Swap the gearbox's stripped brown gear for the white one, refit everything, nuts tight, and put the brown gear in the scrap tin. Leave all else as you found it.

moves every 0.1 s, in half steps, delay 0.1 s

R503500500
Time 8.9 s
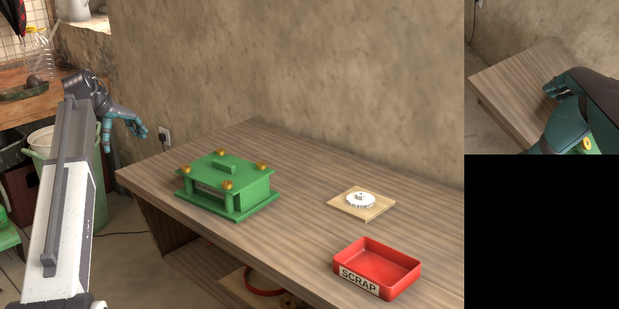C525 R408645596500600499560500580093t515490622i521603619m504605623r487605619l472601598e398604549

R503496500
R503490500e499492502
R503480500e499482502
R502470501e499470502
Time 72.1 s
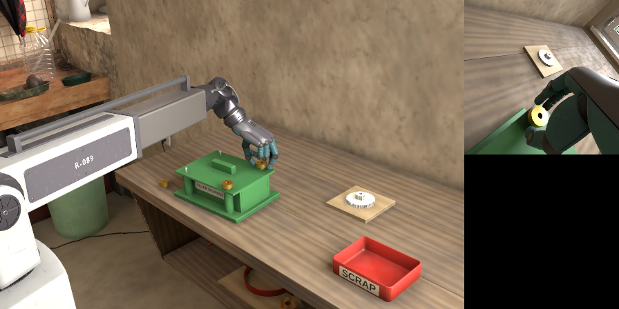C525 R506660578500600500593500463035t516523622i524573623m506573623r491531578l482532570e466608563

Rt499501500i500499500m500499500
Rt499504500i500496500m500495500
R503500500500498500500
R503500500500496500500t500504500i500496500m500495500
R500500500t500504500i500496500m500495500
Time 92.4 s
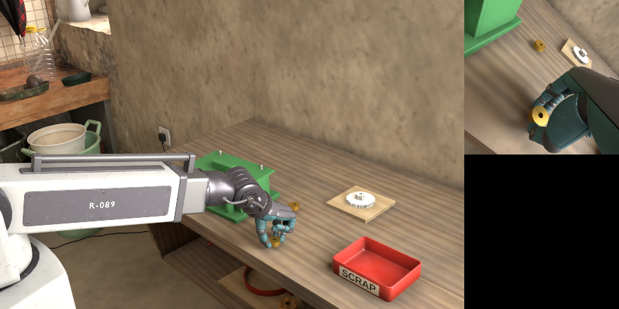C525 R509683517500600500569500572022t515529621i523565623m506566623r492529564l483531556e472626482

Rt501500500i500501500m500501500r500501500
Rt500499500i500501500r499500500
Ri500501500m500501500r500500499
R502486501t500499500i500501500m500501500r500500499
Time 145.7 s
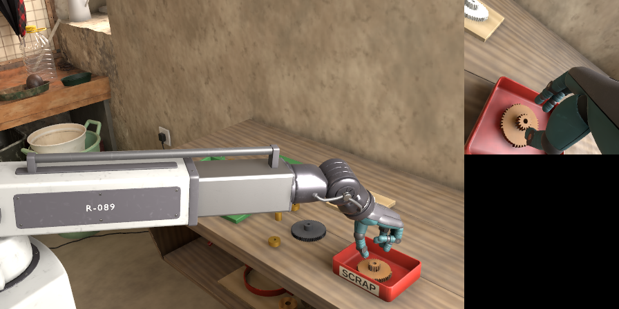C525 R561669484500600500589500546038t515519623i523577624m506568621r492530577l482532569e515615462

Rt500478498i494518495m500477471
Ri498509497
Ri497503499m501496493
Rm501499497
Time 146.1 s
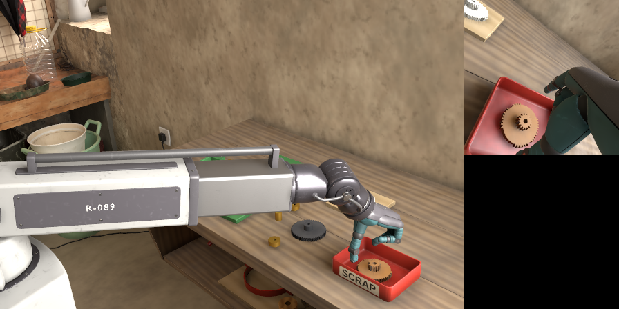C525 R561669484500600500589500546064t515491622i517603619m505538590r492531578l482532570e515615462

R499498504t500501500i498498501
R483496520500490500500t500505500i499495502
R463492537500478500500t500509500i499492502
R445488556500466500500t500511500i500491503
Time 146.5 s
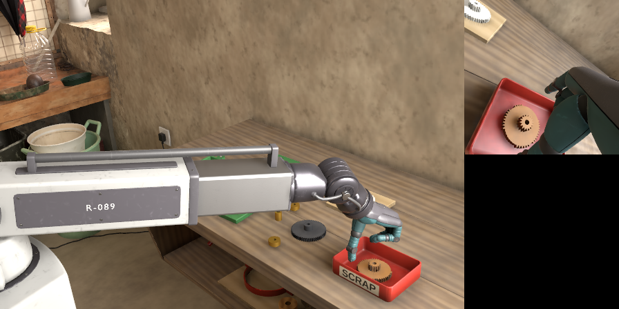C525 R561669485500600500588500547064t515490622i516603619m506537587r492531579l482532570e514615463

R433486569500460500500t500511500i500490502
R427486574500456500500t500511500
R424486577502454501500t500511500i500492502
R424486577500454503500t500509500i500492501
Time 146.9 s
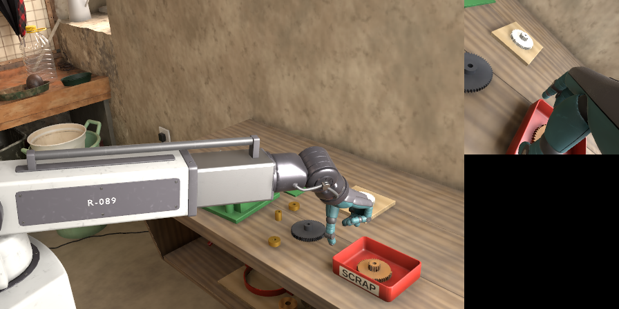C525 R546666500501600500570500571044t515504622i515591622m506537587r492531579l482532570e505612470

R424484577500452503500t500507500i500490501
R424484577502452501500t500505500i500490501
R424484577502454501500t500504500i500489500
R424486577502454501500t500504500i500490500
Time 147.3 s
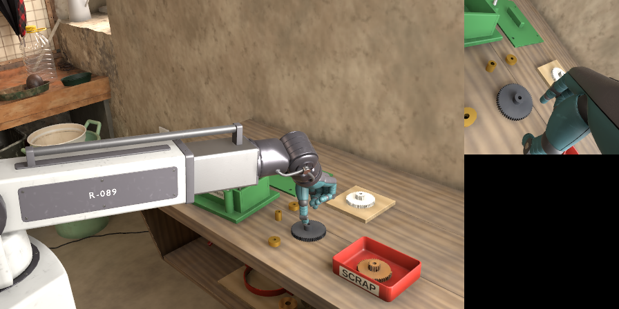C525 R531663514500600500545500589031t515513622i515582623m506537587r492531579l482532570e498609480

R424486577502454501500t500506500i500494500
R426484579499454502500t500507500i500496500
R426484579499452502500t500503500
R424484577502454501500t500503499i500492499m500499498r500500498l500500499
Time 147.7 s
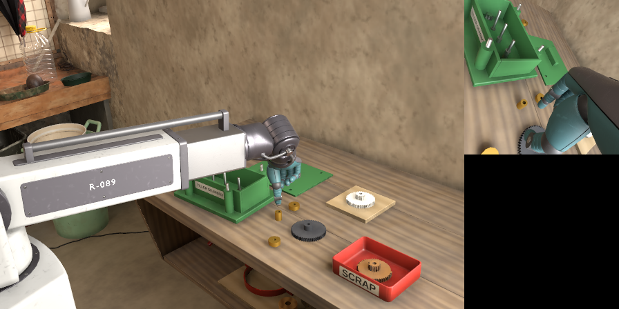C525 R512659533501600499507501600019t515520622i515571623m506537587r492531579l482532570e492606493

R423486579502454501500t500503500i499500500m500500499r500500499l500500501
R423486579500452503500i500501500l500500501
R424484577500452503500m500500501
R426484579498454506500
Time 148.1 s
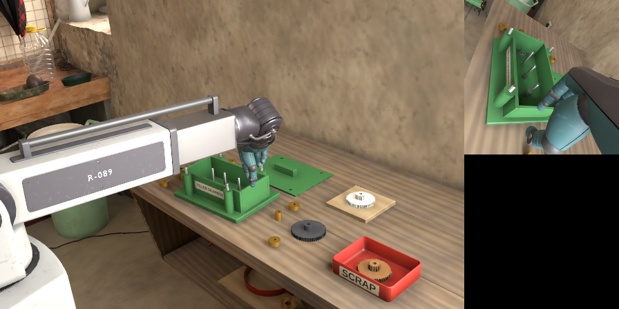C525 R497656548501600500476501597013t515523622i515567623m506536586r492532578l482532570e487604509

R427488580497454510500i500501500
R430504577495456512500
R436522569494460510500
R457540548492468509500
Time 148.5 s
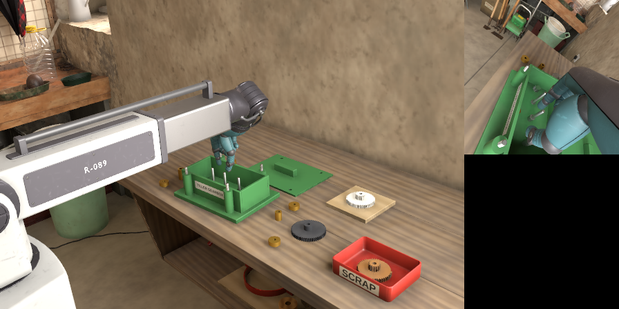C525 R479654567496600497441501581014t515524622i515570623m506536587r492532578l482532571e483602530

R479548524494476508500
R495532509498488506500
R500510503
hold
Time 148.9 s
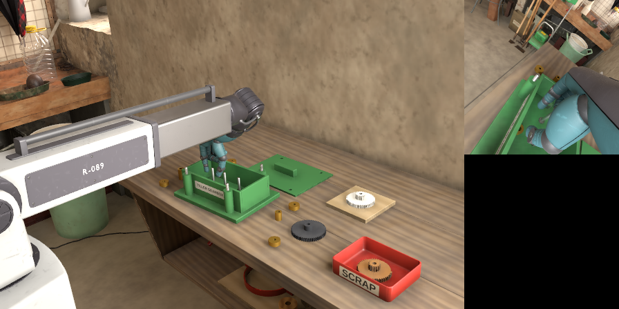C525 R472661573493599491427501569014t515525622i515570623m506536587r492532578l482532571e483610542

hold
hold
hold
R501500498
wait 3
Rr499500503l502498500
Rr499503507l502499501
